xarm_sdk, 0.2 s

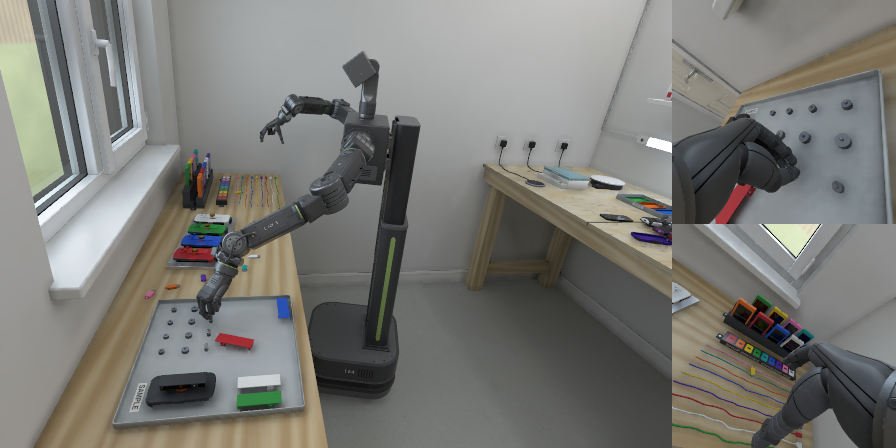R 481 -265 1083, 0 -1 -100, 100 0 0, 81, tips 13 -11 103, 20 90 104, 5 89 105, -8 34 55, -18 33 50. L 419 716 831, 0 0 -100, -43 -90 0, 1, tips 14 -31 104, 20 -44 105, 5 -46 106, -8 -34 52, -18 -33 47. Base. Camera 60 1562 1525, 4 -91 -42, -99 -8 8
right.set_servo_cartesian([481.0, -265.4, 1082.6, -179.9, 0.4, 90.2])
right.set_gripper_position(850)
right.move_thumb(12.7, -10.7, 103.2)
right.move_index(20.0, 89.6, 103.9)
right.move_middle(5.1, 89.1, 105.0)
right.move_ring(-8.0, 34.2, 55.2)
right.move_little(-18.0, 32.9, 50.2)
left.set_servo_cartesian([419.2, 716.0, 831.3, 180.0, 0.2, -25.8])
left.set_gripper_position(15)
left.move_thumb(13.6, -31.0, 104.1)
left.move_index(20.0, -44.1, 105.2)
left.move_middle(5.2, -45.9, 106.1)
left.move_ring(-8.4, -33.8, 52.1)
left.move_little(-17.8, -33.1, 46.6)
base.move(0.0, 0.0, 0.0)

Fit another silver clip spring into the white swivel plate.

right.set_servo_cartesian([481.1, -265.3, 1082.6, -179.9, 0.4, 90.2])
right.set_gripper_position(845)
right.move_thumb(12.7, -10.8, 103.3)
right.move_middle(5.0, 89.3, 104.9)
right.move_ring(-8.0, 34.4, 54.5)
right.move_little(-17.9, 32.9, 49.6)
left.set_servo_cartesian([418.8, 716.5, 857.1, 180.0, 0.2, -25.7])
left.set_gripper_position(0)
left.move_thumb(13.1, -35.5, 102.8)
left.move_index(19.7, -43.0, 104.9)
left.move_middle(5.0, -41.9, 104.5)
left.move_ring(-8.4, -34.7, 51.4)
left.move_little(-17.6, -33.1, 46.3)
base.move(0.1, -0.1, 0.0)
